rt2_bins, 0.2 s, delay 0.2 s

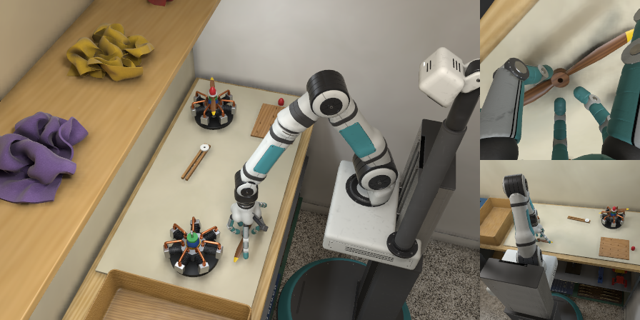R 434 136 49, 0 0 -100, 100 -3 0, 41, tips 0 -29 146, 113 -37 129, 17 23 146, -17 23 146, -110 -36 132. Base. Camera 172 1082 1487, 19 -64 -74, -96 -28 0

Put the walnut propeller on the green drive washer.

0 128 128 123 128 128 128 189 128 128 128 128 128 128 128 128 128 128 128 128 128 128 128 128 128 128
